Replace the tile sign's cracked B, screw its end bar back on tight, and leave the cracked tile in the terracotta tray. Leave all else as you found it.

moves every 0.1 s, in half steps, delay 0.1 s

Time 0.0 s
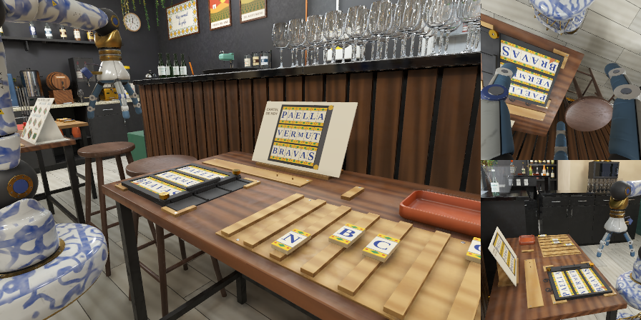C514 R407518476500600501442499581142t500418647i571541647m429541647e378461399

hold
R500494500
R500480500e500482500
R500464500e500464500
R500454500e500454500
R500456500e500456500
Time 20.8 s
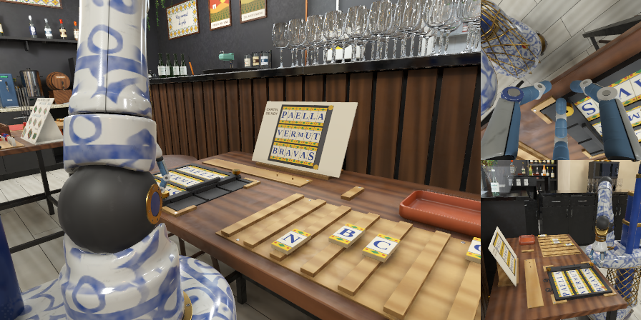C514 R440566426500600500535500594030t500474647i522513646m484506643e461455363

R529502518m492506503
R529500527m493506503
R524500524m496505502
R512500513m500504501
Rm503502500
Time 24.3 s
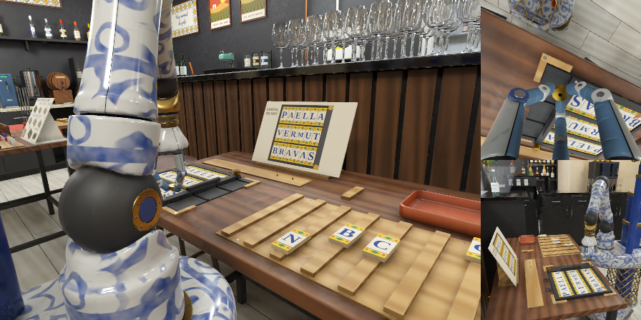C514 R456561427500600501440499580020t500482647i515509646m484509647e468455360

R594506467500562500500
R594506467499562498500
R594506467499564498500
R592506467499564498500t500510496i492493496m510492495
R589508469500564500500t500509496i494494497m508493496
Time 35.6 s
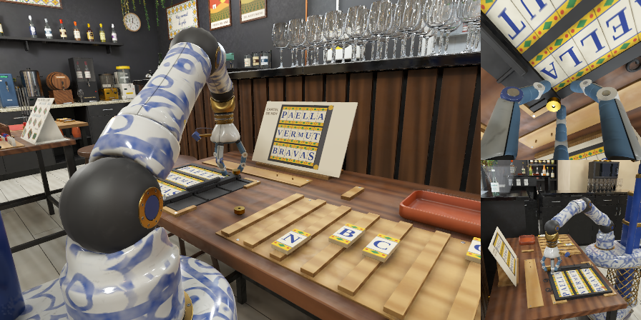C514 R485568479501600500535499594043t500473647i522513646m470521648e479486399

R485498471m512491496
R501498470m507491497
R513500473m502493499
R524500482m498496501
R532500490m494497503
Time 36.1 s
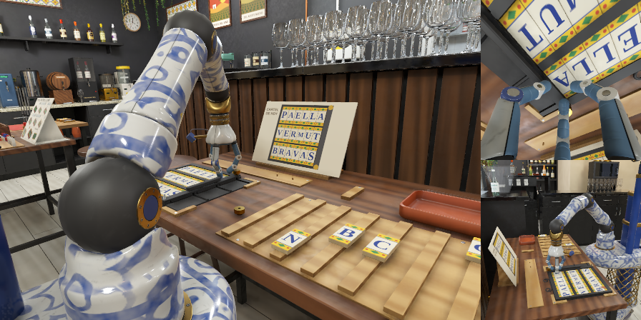C514 R483567473501600501535499594030t500474647i522513646m488512643e478480395

R534502502m491498503
R529502512m489501504
R521502521m488505505
R512502526m488507505
R498502528m493509503
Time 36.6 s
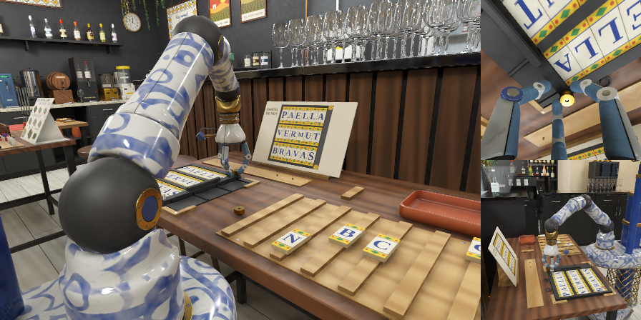C514 R491567474500600500535500594035t500473647i522513646m476506646e481482396

R487500525m496505501
R478498517m499504500
R473500508m502503500
R470498497m506502499
R469498487m510499498
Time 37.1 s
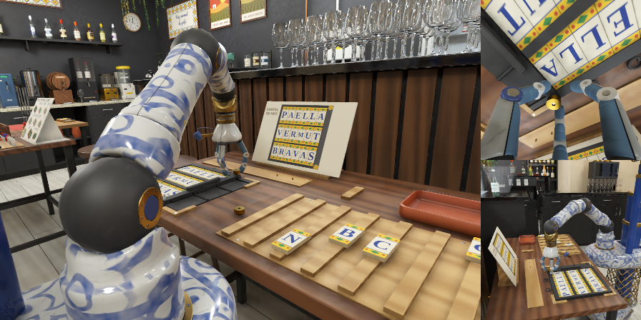C514 R486567479501600500535499594044t500473647i522513646m467520649e479486399

R475500479m512494497
R484500474m512490497
R499500471m508487497
R512500471m503486498
R525500480m498490499
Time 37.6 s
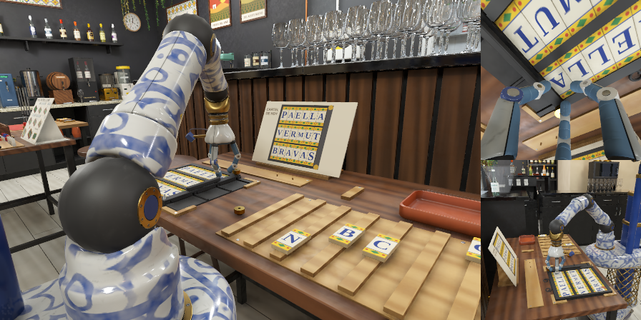C514 R482567474501600501534499594034t500473647i522513646m485517645e477481396

R534500489m496495501
R534502500m494499502
R531502511m492502503
R532502522m490505504
R531502526m489507505
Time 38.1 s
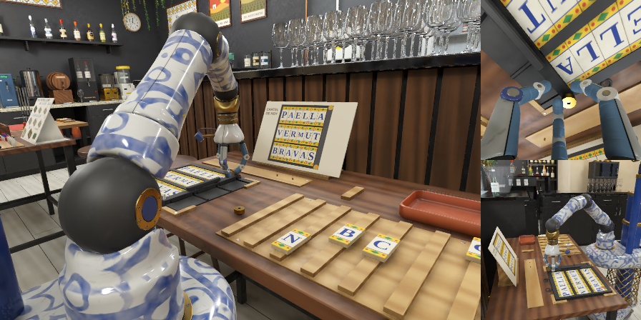C514 R491567474500600500535500594033t500473647i522513646m479504645e481483396

R519500519m494509503
Rm500505501
Rm503503499
R502500499
hold
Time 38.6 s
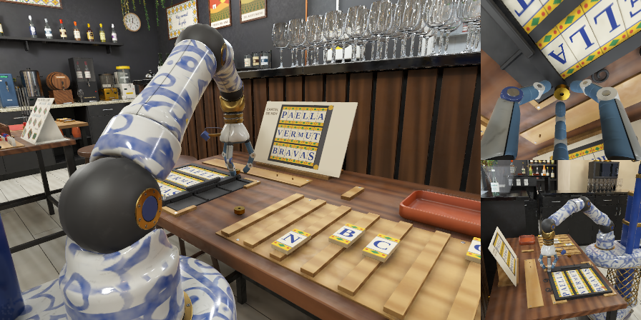C514 R493567477500600500535500594037t500473647i522513646m476513647e482485398

R500500500
R494500500
R485500498
R480500502
R481498512
R480500517
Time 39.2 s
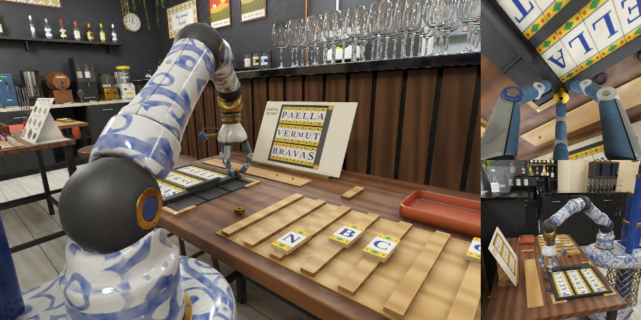C514 R490567477501600500535499594038t500473647i522513646m475514647e480486398

R474500512m503499500
R470500503m505498499
R466500492m507496498
R471500482m508493498
R480500475m507491498
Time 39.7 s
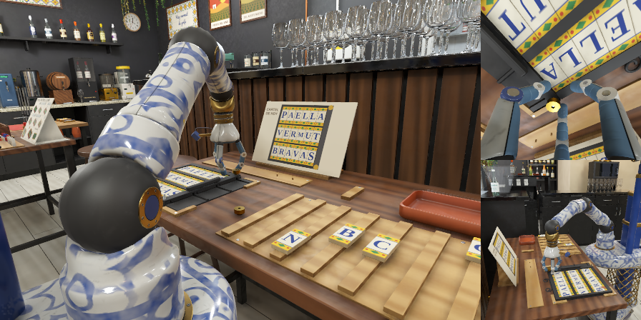C514 R485567479501600501535499594041t500473647i522513646m474520648e478486399

R493500471m505491498
R508500470m500492499
R522502476m496494500
R531502484m493496501
R534502494m490497503
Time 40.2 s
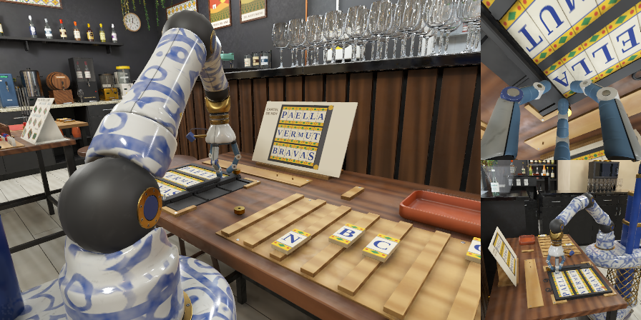C514 R483567473501600501534499594030t500473647i522513646m487511643e478480395

R533502505m488500504
R528502515m488504504
R520502523m489505503
R506500525m493504502
R493500525m499505501
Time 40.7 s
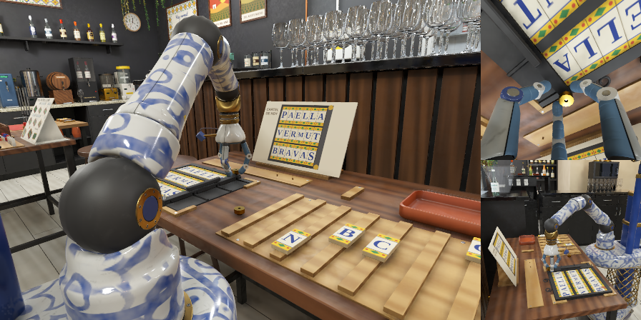C514 R491567476500600500535500594038t500473647i522513646m472509647e481484397

R485500519m505504500
R477500513m506501499
R470500503m507500498
R466500492m509498498
R469500482m510495497
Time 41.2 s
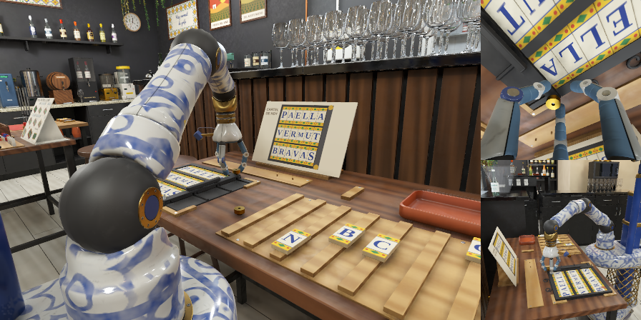C514 R487567479501600500535499594042t500473647i522513646m471517648e479487400

R480498475m510491497
R493498471m507492497
R507500469m502492498
R520502475m498494500
R531500486m494496502
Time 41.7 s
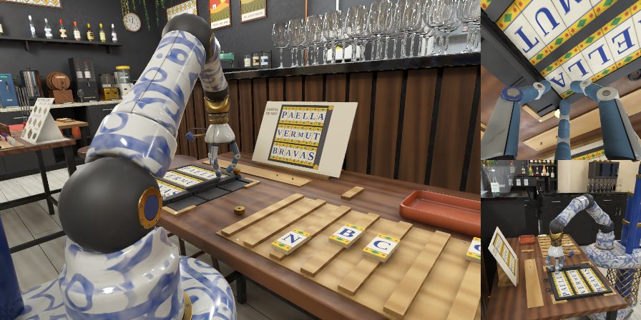C514 R482567474501600501534499594032t500473647i522513646m487514643e477481395

R534500496m491497503
R533502506m488500504
R526504515m487504504
R518502524m487506504
R504500526m493508503
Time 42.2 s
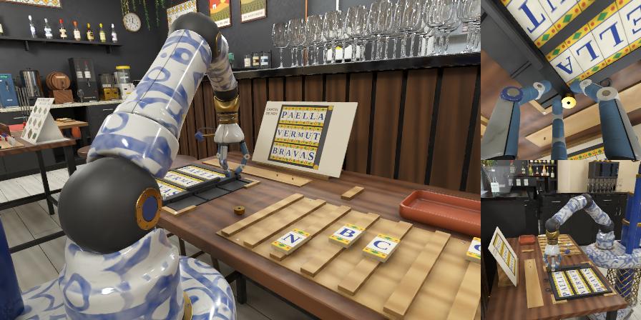C514 R490567474500600500535500594035t500473647i522513646m476507646e481483396

R493500525m495504502
R485500519m503504500
R477498513m505501499
R470498503m508500498
R468500491m508498498
